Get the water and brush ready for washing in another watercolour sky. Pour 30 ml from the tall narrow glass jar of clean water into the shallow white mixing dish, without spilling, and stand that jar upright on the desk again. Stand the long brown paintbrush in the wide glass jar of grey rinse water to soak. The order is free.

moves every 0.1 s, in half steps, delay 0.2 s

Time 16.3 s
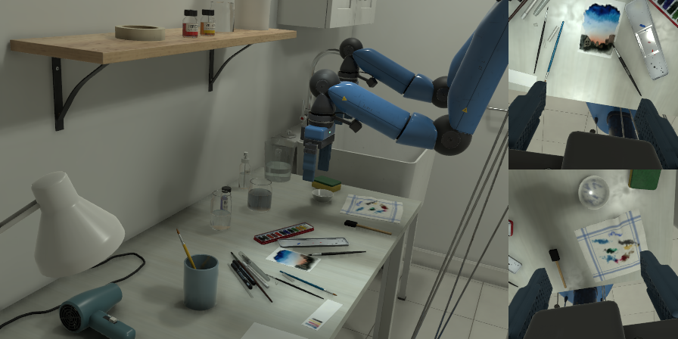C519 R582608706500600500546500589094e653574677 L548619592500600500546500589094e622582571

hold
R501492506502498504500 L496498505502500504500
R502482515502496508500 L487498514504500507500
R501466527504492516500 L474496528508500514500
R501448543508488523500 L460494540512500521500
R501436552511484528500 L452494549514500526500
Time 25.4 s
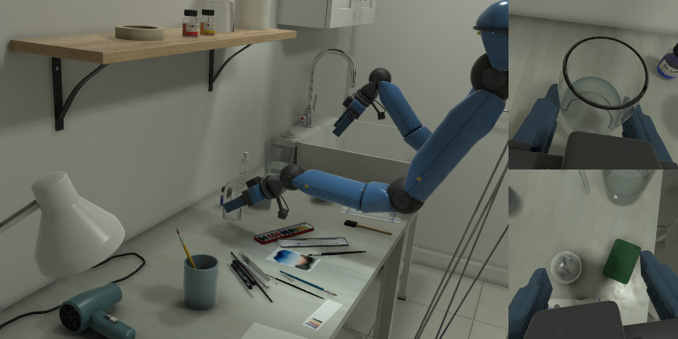C519 R582624734446584509518500598094e660626688 L498665649430557542553504584063e608627585

L601494547489526504500
L601496554490526503500
L597498561489528501500
L593498565488528502500
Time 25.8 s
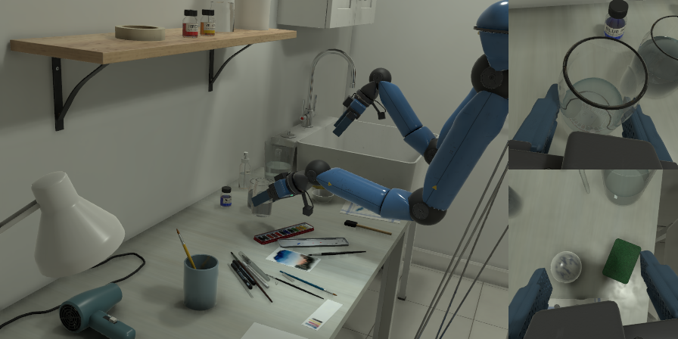C519 R582624734446584509518500598094e660626688 L520664658437560549568512572063e621632581

L591498569488526502500
L584494574489526501500
L578492580490526503500
L572490586490526503500
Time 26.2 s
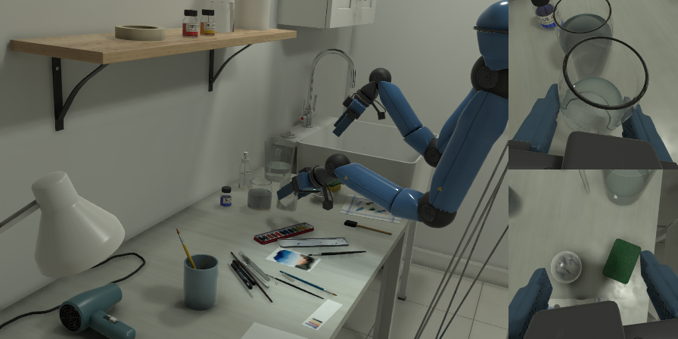C519 R582624734446584510518500598094e660626688 L541664672447564555581519556063e626633581

L568488586488526502500
L559488582484524504500
L548494567480518509500
L527502537475512514500
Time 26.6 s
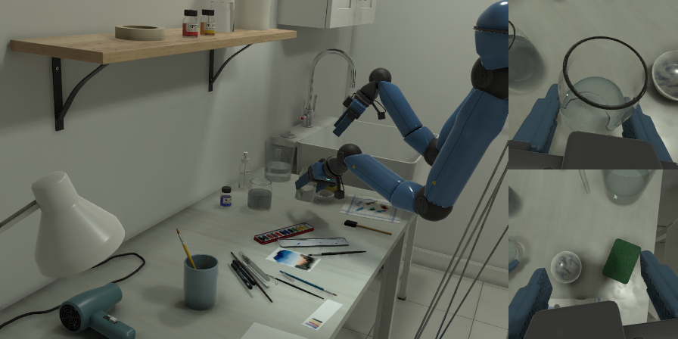C519 R582624734446584510518500598094e660626688 L557662691457568559590525537063e626631590

L508508510473504517500
L498510496472500520500
L497510495472500520500
L500508496475500516500
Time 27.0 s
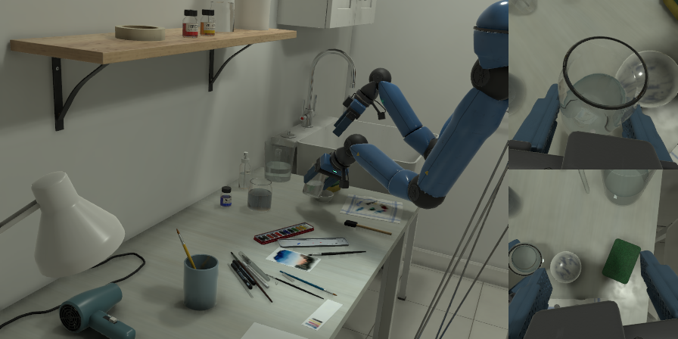C519 R582624735446584509518500598094e660626688 L563663700455574550589539522063e624627600

L501504497476500515500
L502502499479500516500
L500502500481500515500
L500502500480500513500
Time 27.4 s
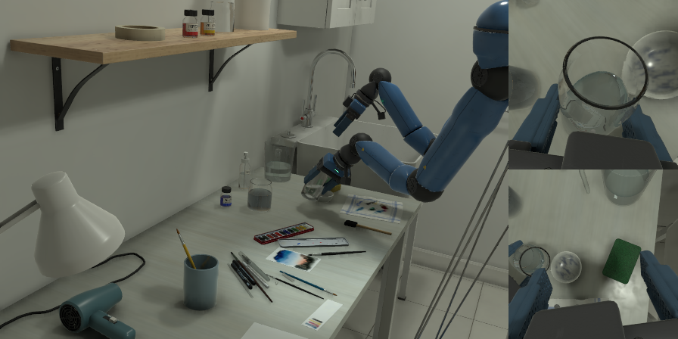C519 R582624735446584510518500598094e660626688 L562665699445576534583554513063e625625606

L502500499480500513500
L502500499480500513500
L502502499480500513500
L503500501483500511500
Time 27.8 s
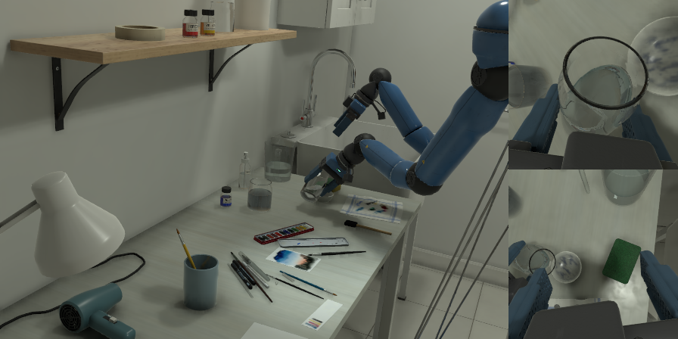C519 R582624735446584510518500598094e660626688 L562666700437574522577564503063e626622611

L503500501489500509500
hold
hold
hold
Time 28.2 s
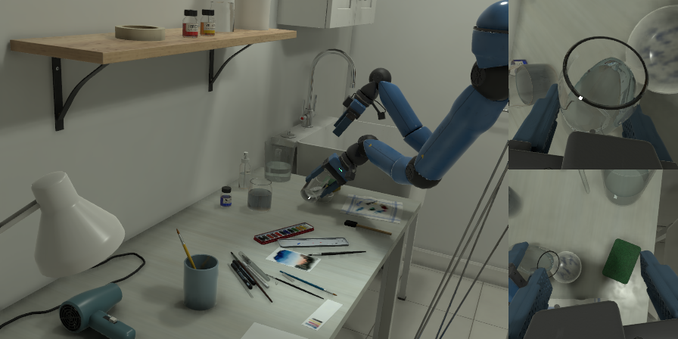C519 R582624735446584509518500598094e660626688 L563667700431571513571570495063e626619616

hold
hold
hold
hold
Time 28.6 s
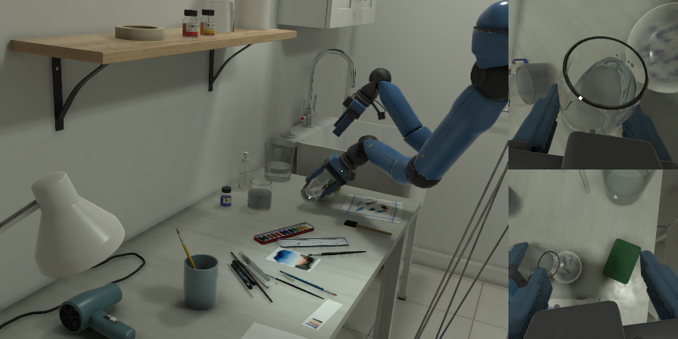C519 R582624734446584510518500598094e660626688 L563667700431571513571570495063e626619616

hold
hold
hold
L500498500493500504500
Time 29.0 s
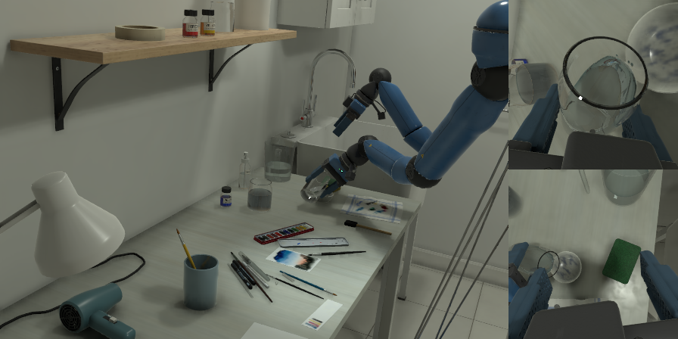C519 R582624735446584509518500598094e660626688 L563667700431571513571570495063e626619616

L500500500489500509500
L500502500487500509500
L502504499487500509500
L502500499489500509500
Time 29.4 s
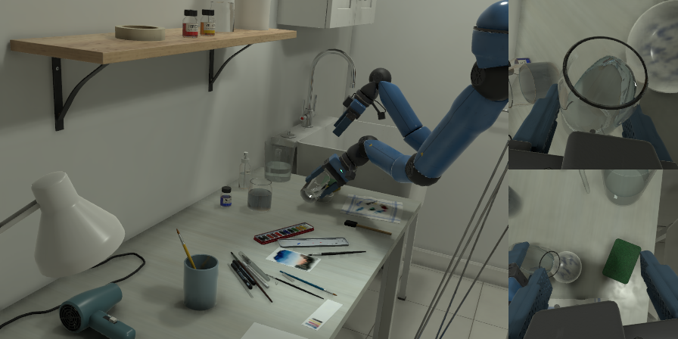C519 R582624734446584510518500598094e660626688 L562667700429570509569572492063e626618618

L502500499490500508500
L500498500493500504500
L500498500495500503500
L502498499
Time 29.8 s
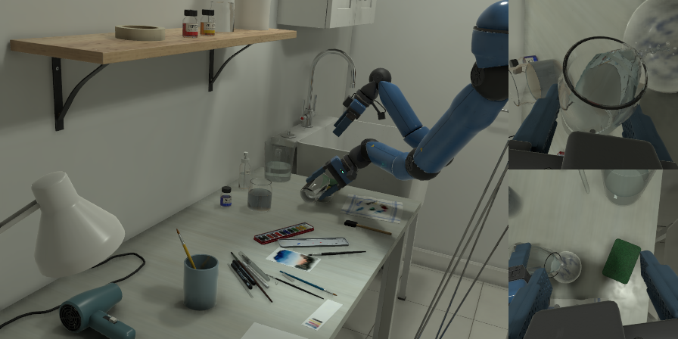C519 R582624735446584510518500598094e660626688 L562668699425566503564575485063e627615621

L502496499497500504500
hold
L502498499498500501500
L503498501498500501500
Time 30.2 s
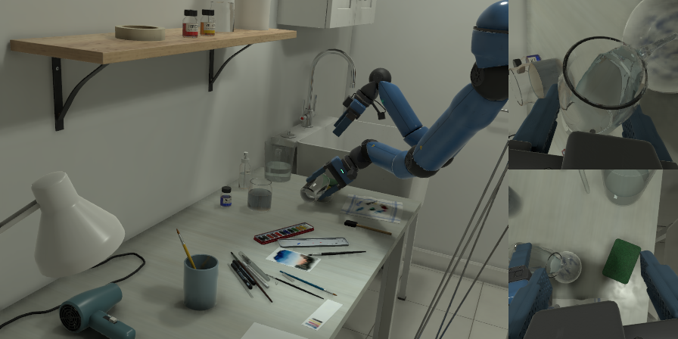C519 R582624735446584509518500598094e660626688 L562668700423564501563576483063e627614623

L501496502498500501500
L500496500498500501500
L500496500498500501500
L500498500499500503500
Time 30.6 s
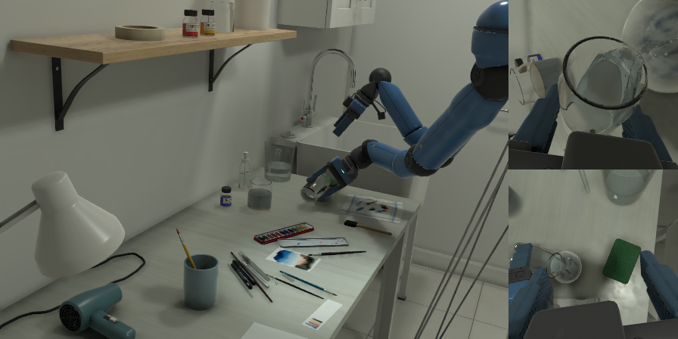C519 R582624735446584509518500598094e660626688 L562668700423564500563576481063e627613624

L502498499497500504500
hold
L500496500498500501500
L500496500498500501500
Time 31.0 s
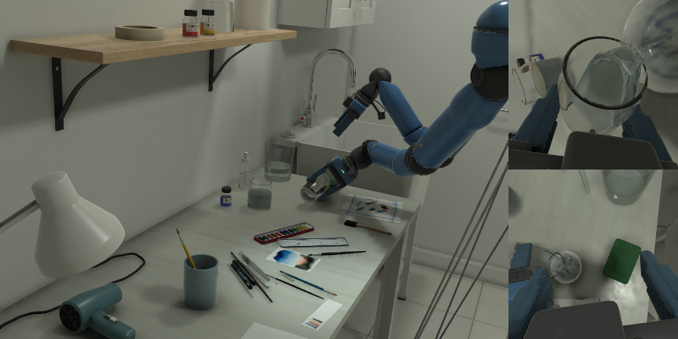C519 R582624735446584509518500598094e660626688 L562668700422563499561576480063e627612625

L500496500500500500500
L502500499509500495500
L501500497520500487500
L499496498527500483500
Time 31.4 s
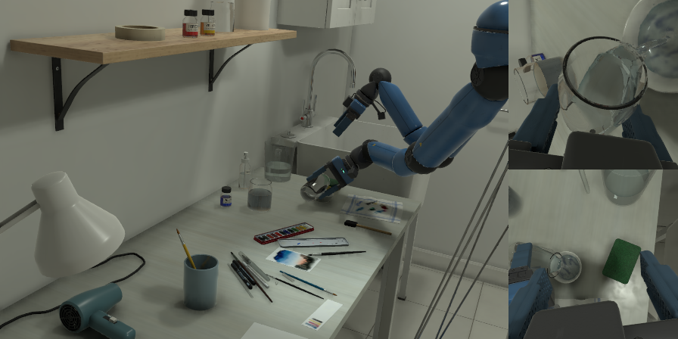C519 R582624735446584509518500598094e660626688 L562667700422562499561576479063e627612625

L500492500529500482500
L499490498529500482500
L501490497531500481500
L501492497531500481500
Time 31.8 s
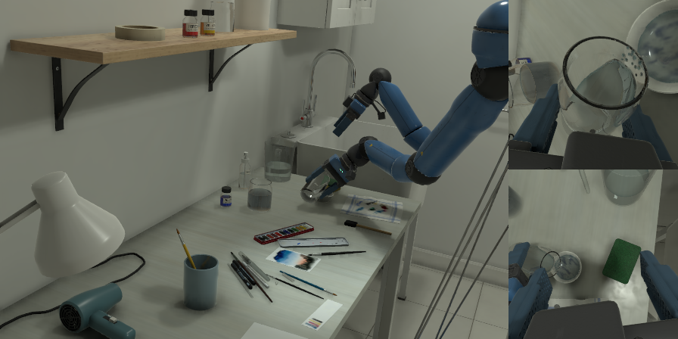C519 R582624734446584509518500598094e660626688 L562667700430571511570571493063e626618617

L500492500531500481500
L500494500531500481500
L501494502530500479500
L502488504528500480500
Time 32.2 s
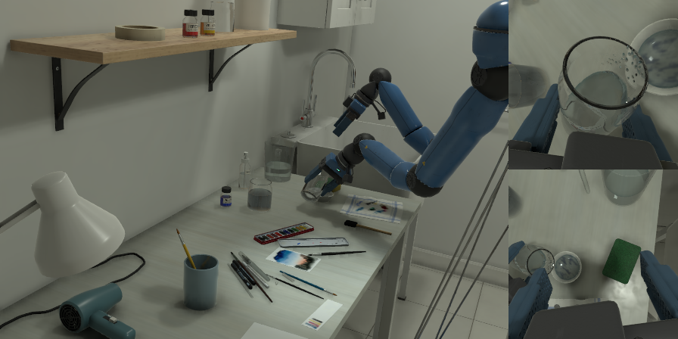C519 R582624735446584509518500598094e660626688 L562665699441576528580559509063e625624608

L502482504529500482500
L504482503531500481500
L505482504531500481500
L506482506531500481500
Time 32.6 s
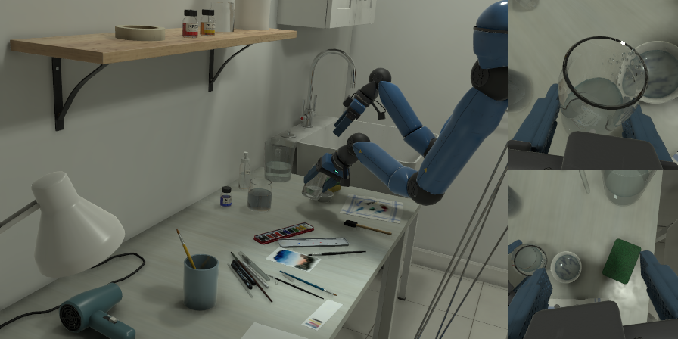C519 R582624735446584509518500598094e660626688 L563663700453575546588543520063e625627601

L506484506531500481500
L506492506531500481500
L507498508531500481500
L507502508525500484500
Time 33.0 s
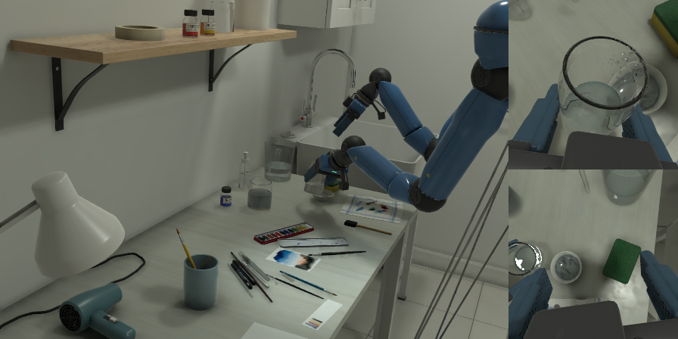C519 R582624734446584509518500598094e660626688 L564660701464569563593523528063e624629595

L504502507520500487500
L502502504515500490500
L503502501511500494500
L503500501505500497500
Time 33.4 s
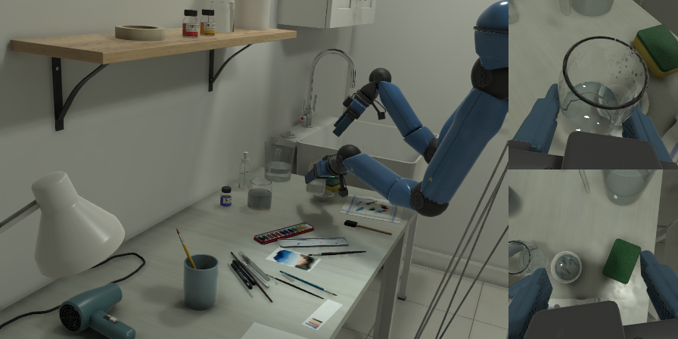C519 R582624734446584509518500598094e660626688 L565660703472559576595505531063e625630592

L503498501504500498500
hold
hold
hold
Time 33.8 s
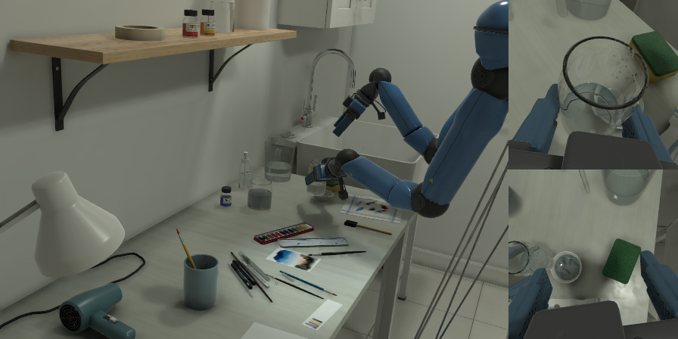C519 R582624735446584509518500598094e660626688 L565661704474556579595500532063e625631591

L491500487500498500500
L479500470500494500500
L467502448500486500500
L455504431500482500500
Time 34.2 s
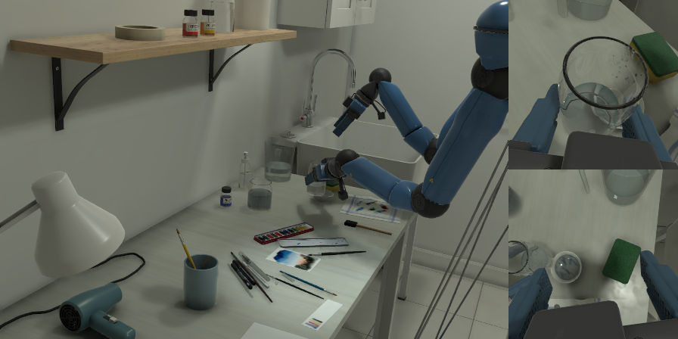C519 R582624735446584509518500598094e660626688 L564661703473556578595500532063e625631590

L442504420501478502500
L433504416501476502500
L427504417500476500500
L420502421500474500500
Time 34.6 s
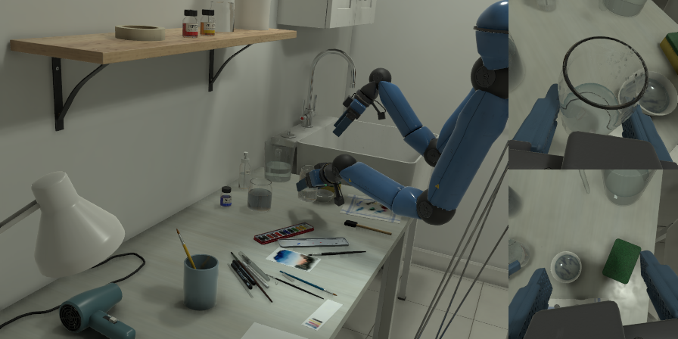C519 R582624734446584509518500598094e660626688 L555662689463556574590500544063e627633583

L416502426500474500500
L412500432500474500500
L410498436501474502500
L407500439501474502500
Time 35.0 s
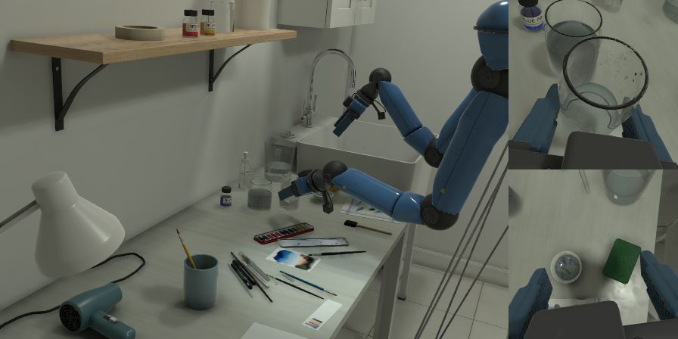C519 R582624735446584509518500598094e660626688 L537663671450556566580500560063e626634579

L403498444500474500500
L400498450500474500500
L397500459500474500500
L398502467500476500500
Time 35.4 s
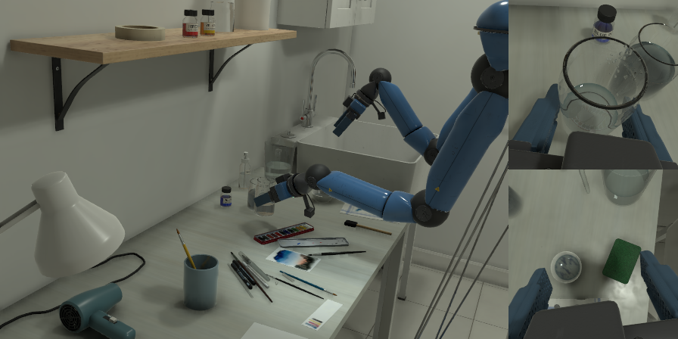C519 R582624734446584510518500598094e660626688 L517664657438556556567499575063e620632580

L400502473498476501500
L411504476498480501500
L446518484500488500500
L477534492500494500500
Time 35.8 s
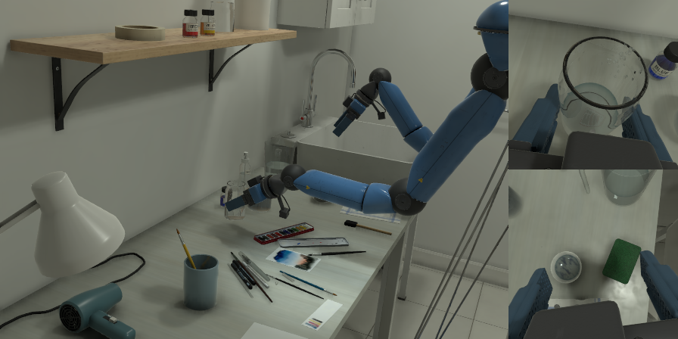C519 R582624734446584510518500598094e660626688 L494665649429556543551500586063e606626585

L495532498
L501520502
hold
L501500502
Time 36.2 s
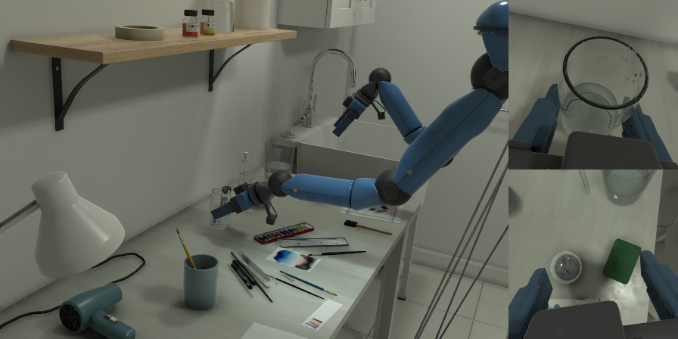C519 R582624734446584510518500598094e660626688 L486671646426556538546500589063e599622587

hold
L502498499
L502500499500500500531
hold
